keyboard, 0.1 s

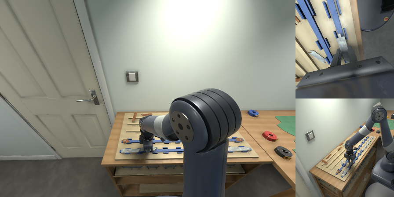R 1 625 346, 1 100 0, 3 0 -100, 23. Base. Camera 674, 0 59 81, 100 0 0

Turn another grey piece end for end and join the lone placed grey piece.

> x6
